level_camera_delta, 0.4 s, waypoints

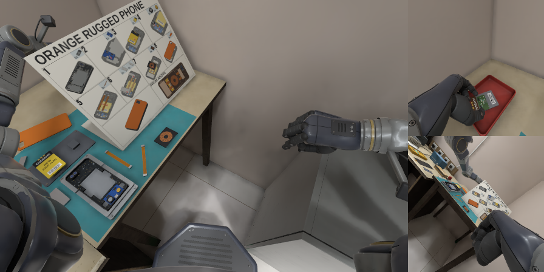R 204 380 225, -37 89 27, -88 -43 20, 0, tips 21 44 80, 17 48 124, 6 43 74, -10 40 66, -22 39 60. L -476 429 626, 41 87 28, 55 1 -84, 20, tips 15 -22 124, 15 -71 125, 7 -43 74, -10 -41 65, -21 -39 59. Base. Head 6 56. Camera 487, 0 83 56, 100 0 0

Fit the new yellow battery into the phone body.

R500500500500500500500t500500500i500500500m500499500r500500500l500500500 L492502345496535508501t500500500i500500500m500500500r500501501l500500500 B500500500 E499500
